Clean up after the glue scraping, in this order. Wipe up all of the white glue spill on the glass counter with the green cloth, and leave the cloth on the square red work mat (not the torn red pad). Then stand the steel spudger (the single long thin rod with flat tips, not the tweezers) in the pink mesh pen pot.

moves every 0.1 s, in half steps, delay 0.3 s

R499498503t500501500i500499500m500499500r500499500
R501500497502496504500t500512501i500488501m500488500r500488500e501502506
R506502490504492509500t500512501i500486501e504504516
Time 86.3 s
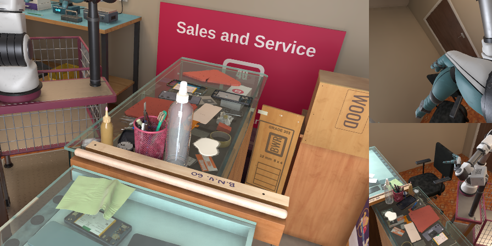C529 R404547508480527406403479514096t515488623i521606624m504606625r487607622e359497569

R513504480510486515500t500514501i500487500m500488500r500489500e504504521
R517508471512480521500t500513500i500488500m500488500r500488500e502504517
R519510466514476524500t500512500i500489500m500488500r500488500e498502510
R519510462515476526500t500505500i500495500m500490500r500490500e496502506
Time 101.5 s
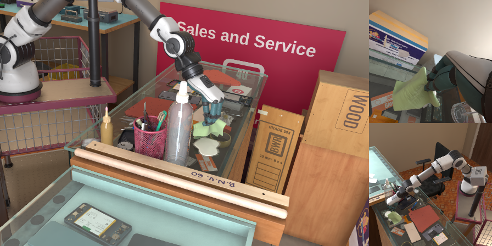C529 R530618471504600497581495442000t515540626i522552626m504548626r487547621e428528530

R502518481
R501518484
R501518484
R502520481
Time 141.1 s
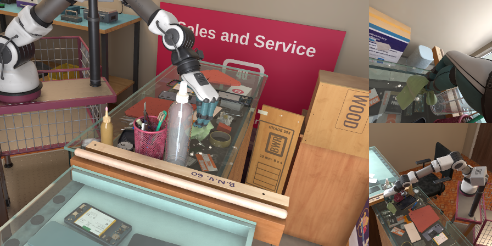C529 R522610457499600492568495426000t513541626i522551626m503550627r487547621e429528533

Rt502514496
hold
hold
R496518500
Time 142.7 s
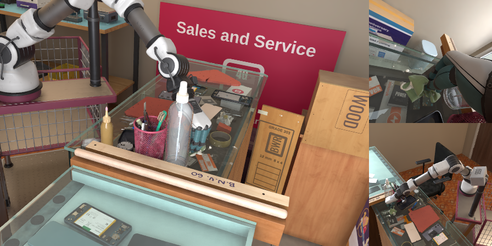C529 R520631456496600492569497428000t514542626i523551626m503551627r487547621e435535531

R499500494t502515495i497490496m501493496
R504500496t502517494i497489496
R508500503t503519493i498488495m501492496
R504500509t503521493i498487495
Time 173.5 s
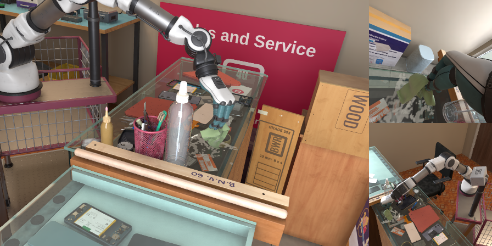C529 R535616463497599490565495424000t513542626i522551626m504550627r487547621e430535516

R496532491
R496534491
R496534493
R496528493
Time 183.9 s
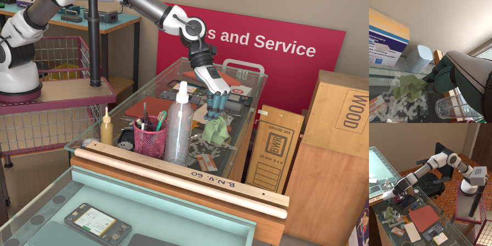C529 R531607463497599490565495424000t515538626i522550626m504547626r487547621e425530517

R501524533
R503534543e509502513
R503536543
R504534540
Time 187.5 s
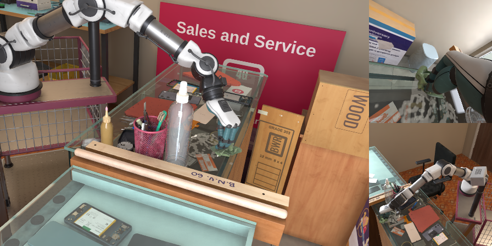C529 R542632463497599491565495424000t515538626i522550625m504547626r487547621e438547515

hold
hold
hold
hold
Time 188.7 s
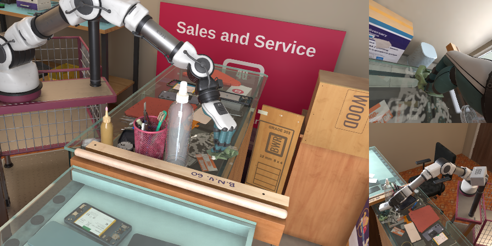C529 R539632460497599491565495424000t515538626i522550625m504547626r487547621e437546513

R492442506510530484500
R492438506512532483500
R488440508512534483500
R487444513512534483500e482470513
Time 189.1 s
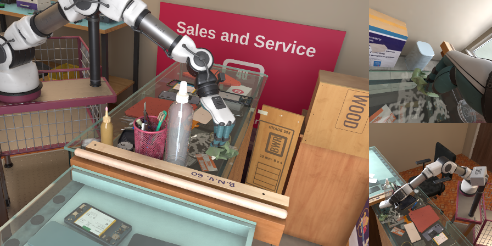C529 R538624460504600496551495414000t515538626i522550625m504547626r487547621e434541516

R481448521511534481500
R476456523512534483500
R471462532512532483500
R468468538512532483500
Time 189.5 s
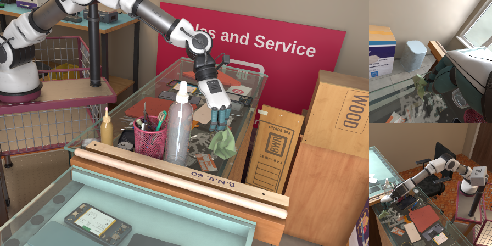C529 R536613463517599502528497404000t515538626i522550625m504547626r487547621e431535519

R465470542512534483500
R464472545512534483500
R464474545512534483500
R463474547513534482500
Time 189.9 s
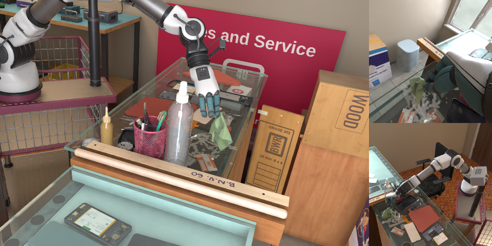C529 R530606470530595505505504400000t515538626i522550625m504547626r487547621e425526527

R461476548514534484500
R453478554515534486500
R449484563516532488500
R437494576517532489500
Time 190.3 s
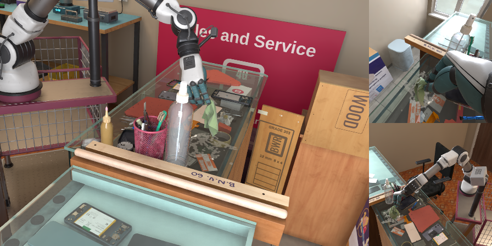C529 R523601480544590505481514403000t515538626i522550625m504547626r487547621e419519535

R431504581520528495500
R425512587523524497500
R426520586521520498500
R435528577518516500500
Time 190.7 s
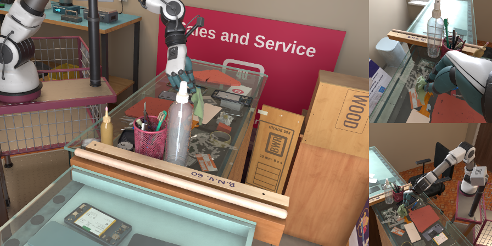C529 R512600494552585505462528412000t515538626i522550625m504547626r487547621e410511543

R448534566512510501500
R460540551507506501500
R469544545504504500500
R475546535503502501500
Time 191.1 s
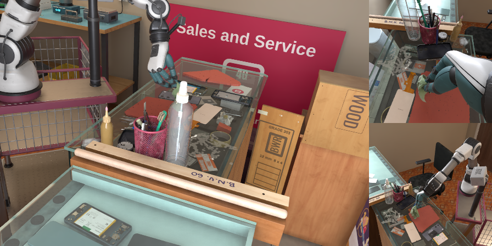C529 R499606510554584509452539421000t515538626i522550625m504547626r487547621e401506547

R477550534
R478550531
R478550531
R478546529
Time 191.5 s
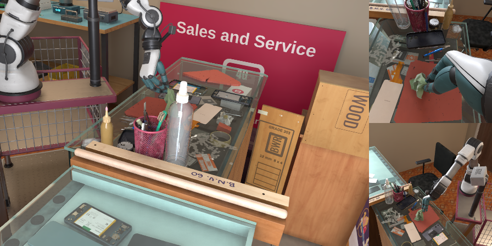C529 R493616518554584510451540423000t515538626i522550625m504547626r487547621e402506550

R482540527
R488522517
hold
R498498501
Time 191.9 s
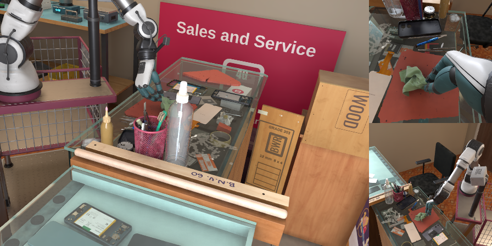C529 R489627524554584510451540423000t515538626i522550625m504547626r487547621e405508553

hold
hold
hold
Rt501513495i499494497m500499498r500503501
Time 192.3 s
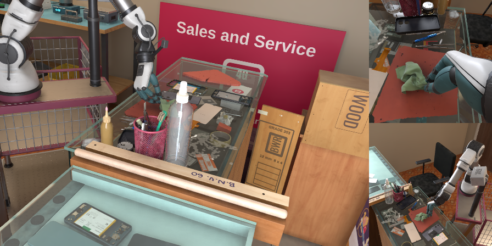C529 R488628524554584510451540423000t515538626i522550625m504547626r487547621e405508554

Rt500500498i499507501m499511500r500511501
Rt499484499i500522501m499524500r499523502
Rt500479499i500526501m500527501r499529501
Rt500481500i500520499m500518500r501520499
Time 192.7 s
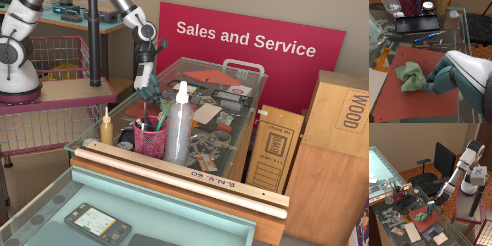C529 R489628524554584510451540423000t515537625i522550625m504549625r487550622e405508554

Ri499511498m501508499r500513499
Rt500497500i499504499r501508500
Rm500501500r500509500
Rr500510501
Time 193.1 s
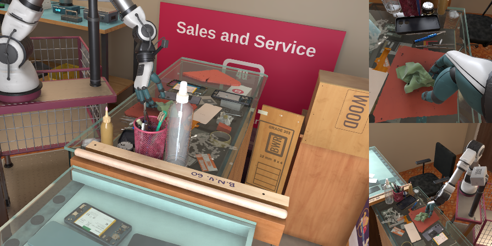C529 R489627525554584510451541423043t515517624i521575626m504576625r488572621e405508554

Rr499510501
Rr499510501
hold
Rr499510502
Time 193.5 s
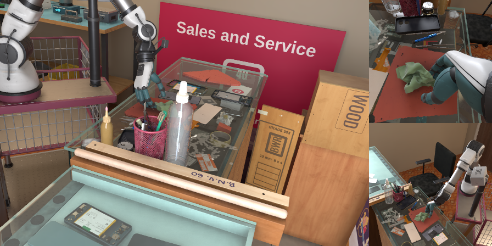C529 R489627525553584510451541423045t515516624i521577625m504577625r488574620e405508554

Rr499510502
R496494500r499511502
R494484501
R492474502r498510502
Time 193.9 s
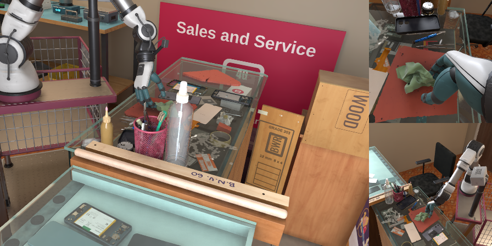C529 R489627525553584510451540423045t515516624i521577625m504577625r488575620e405508554

R493468504r499504501
R492466502r500494500
R492468497498498501500r501491499
R488468488496496504500
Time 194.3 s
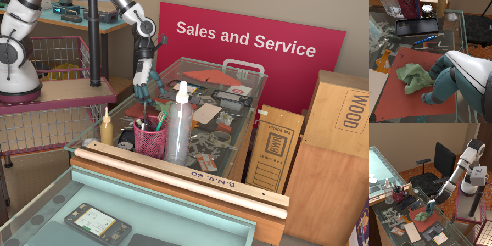C529 R487623525553584510451540423045t515516624i521577625m504577625r487587623e401506553

R483468475490492507500
R476466456486488512500
R471468441481486516500
R465472430478482520500
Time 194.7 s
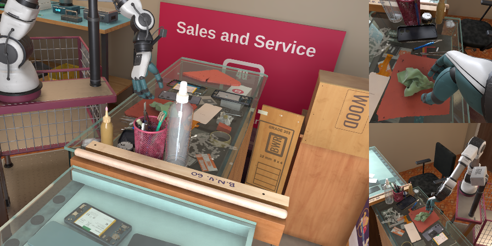C529 R485617522551586508452536420045t515516624i521577625m504577625r487578622e396504552

R464480428480480523500
R464492428483478524500
R465504430486478525500
R465516435491476527500
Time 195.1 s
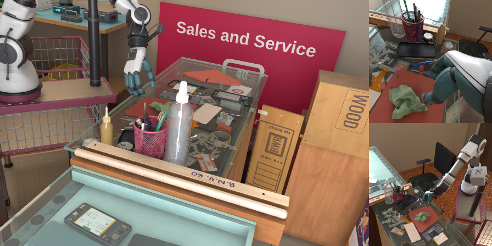C529 R478612508538593502459519411045t515516624i521577625m504577625r487578622e393502550

R467526438494476528500
R468532440496478529500
R470534444497478526500
R474530453498482523500
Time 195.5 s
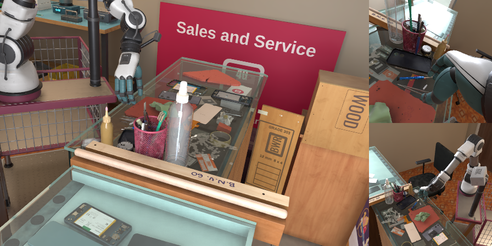C529 R470615493519598500473506404045t515516624i521577625m504577625r487578622e395503546

R480522463498486519500
R488512479499490512500
R494504492
hold
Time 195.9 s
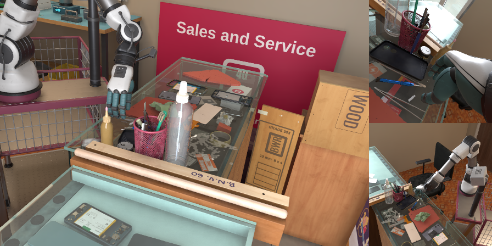C529 R464622483502600501485501401045t515516624i521577625m504577625r487578622e400506542

hold
hold
hold
hold
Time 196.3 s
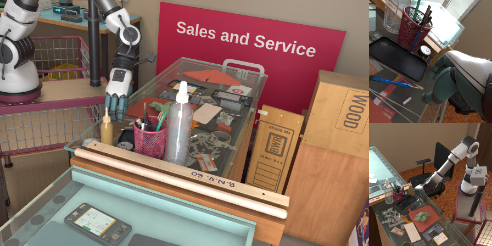C529 R463623482500600501487501401045t515516624i521577625m504577625r487578622e401506541

hold
hold
Rt500499500i500501500
Rt500493501i499509501m500490495r500494498
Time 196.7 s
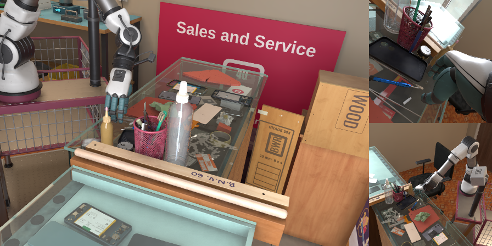C529 R463623482500600501487501401045t515516624i521577625m504577625r487578622e401506541

Rt500483501i497517501m501475479r501477487
Rt500476499i495524499m502469460r502466468
Rt501479497m502481462r502472453
Ri498510497m501492475r502486463
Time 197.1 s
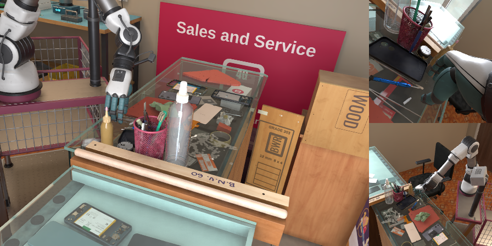C529 R463623482500600501487501401051t515509626i519586627m504564618r488568618e401506541

Rm500499489
Rt500498500m500499494r500499493
Rr500501495
hold
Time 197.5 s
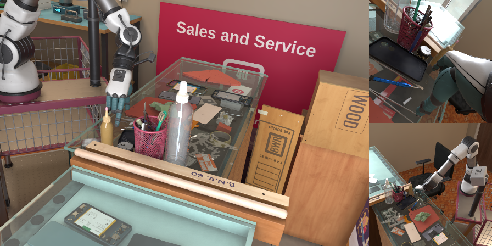C529 R463623482500600501487501401069t515488623i516601625m506543578r490540571e401506541

Rm500500499
hold
Rt500515501i500491500
R498502501t500511501i500489500
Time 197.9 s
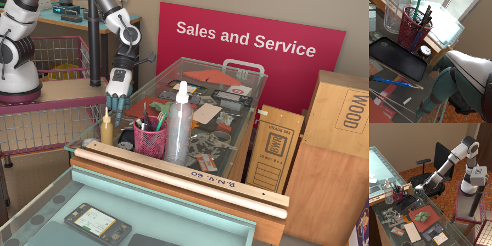C529 R463623482500600501487501401070t515488623i516601625m506543575r490540566e401506541

R498504501t500512500e504502494
R498506501t500509494i499490488e505504493
R498506501t500512488i500488482e504504496
R498506501t501512483i501490484
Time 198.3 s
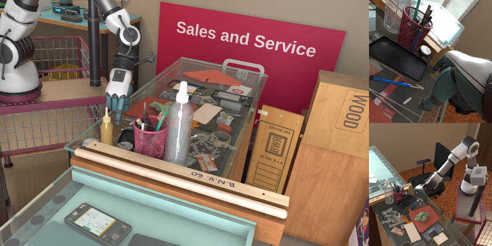C529 R463624482500600501487501401052t515500624i516590625m506543574r490541566e401506541

R496504500498500501500t501510488i502491493
R496504500t501512493i501490498
R496506502t500510498i501488500
R498506501t501511499i501495500
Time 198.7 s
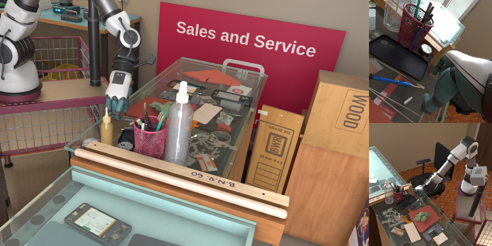C529 R463625481500600500487500401029t517516609i516576608m506543574r490541566e402507540

R498506501i501495500
R496504502
R496504502t500496500i500499500
R497504499t499497499i500496499m500500499r500500499
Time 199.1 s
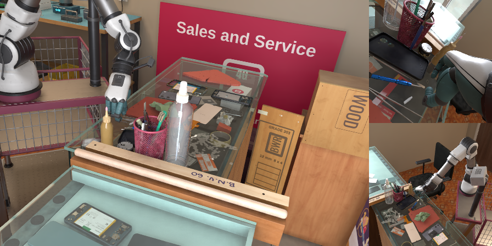C529 R463627481500600500487500401011t517528606i518566608m506543574r490541566e403508540

R497506499t500502500i500499500m500501500r500499500
R498506501t500501499i500498499
R498504501t501502500i500501500m500500501r500500501
R496504502i500498500
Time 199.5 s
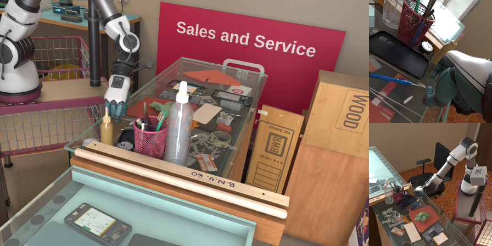C529 R462629481500600500487500401011t517528606i518563607m506543574r490540565e404508540

R496506502t500502501i500500501
R498506501t500501500i500498500m500500499r500500499
R498506501i500501500m500501500r500500499
R498506501t500501500m500501500r499500500
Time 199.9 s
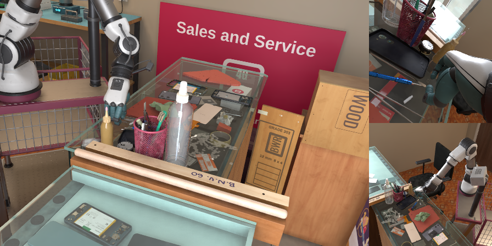C529 R462630481500600500487500401008t518530606i518562608m506543574r490540566e405509540

R498506501m500500501r500500501
R498506501
R499508503
R499508503
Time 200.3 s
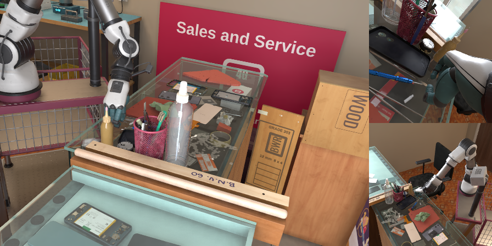C529 R462632481500600500487500401008t518531606i518563608m506544574r490540566e407509540

R499508503
R498508501
R499508503
R501508502
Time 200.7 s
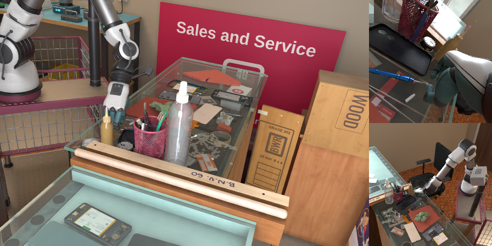C529 R462634481500600500487500401007t518531606i518563608m506544575r490540566e408510540

R501506502
R503504501
R503500501
hold
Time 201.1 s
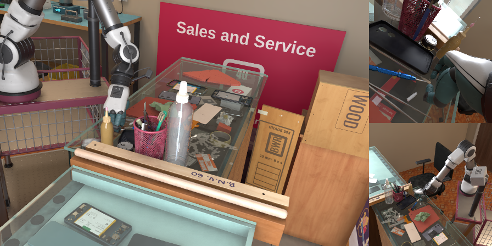C529 R462637481500600500487500401007t518531606i518563608m506544575r490540566e410511540

hold
Rt500505500i500495500
hold
Ri501495500
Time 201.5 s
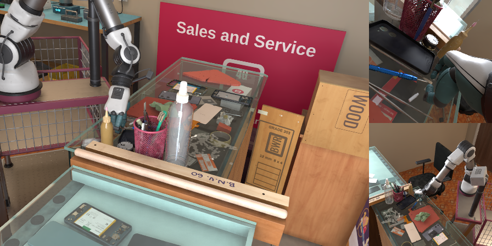C529 R462637481500600500487500401007t518531606i518563608m506544575r490540566e410512540

Ri501495500
Ri501495500
Rt500501500i500495500
Rt500502500i500495500
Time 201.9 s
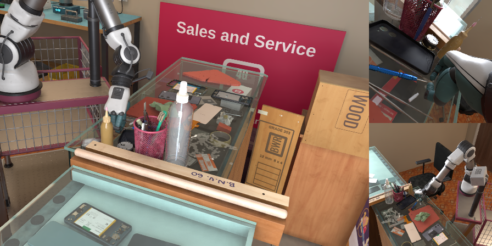C529 R462637481500600500487500401000t518536606i519557608m506543575r490540566e410512540

Rt500503500
Rt500499500i500499500
Rt500502498i500498498m500500499r500500499
Rt500504497i501496497m500500497r500500497
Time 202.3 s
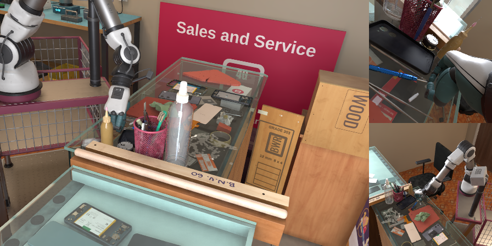C529 R462637481500600500487500401000t518537607i519552608m506543574r490540566e410512540

hold
Ri500498499m500500497r500500497
Rm500500497r500500497
R490498503m500500497r500500497
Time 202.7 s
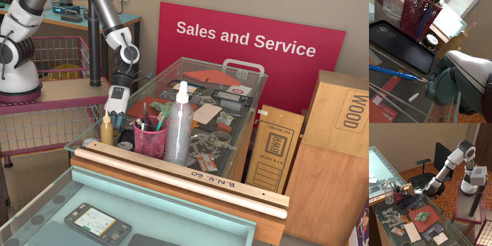C529 R462637481500600500487500401000t518538605i520551607m506543572r490540564e410512540

R479498504m500500497r500500497
R471498505m500500497r500500497
R471498505
R471498505m500500497r500501498
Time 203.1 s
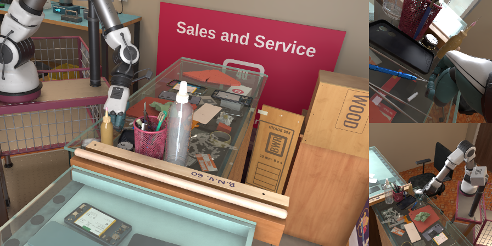C529 R461637481500600500487500401000t518538605i519551607m506544568r490540560e409511540

R471496505
R471496505
R475496504m500501499r500501500
R484498504t501503499
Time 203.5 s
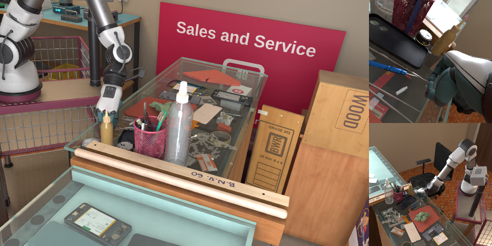C529 R455637482500600500487500401000t518538605i519551607m506544565r490541558e406509541

R493498504
hold
Ri501497499
Ri500498499
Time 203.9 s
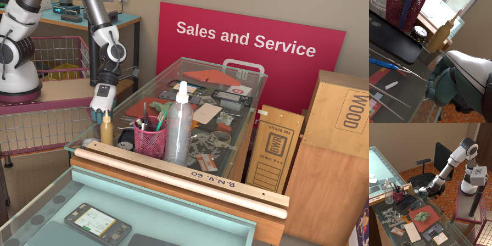C529 R451637482500600500487500401000t518539605i519551607m506545564r490542558e405508542

Rt500501500i500499500
Rt500499500i500501500
Rt500497500i500503500
Rt500494500i499506500
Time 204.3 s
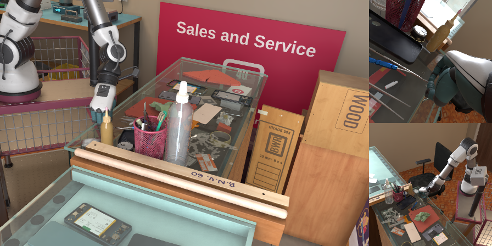C529 R451637482500600500487500401000t518539606i519551607m506545564r490542558e405508542

Rt500492501i498511500m500499504r500499503
Rt500495501m500499507r500499505
Rm500498505r500499506
Ri500502501m500500506r500499505
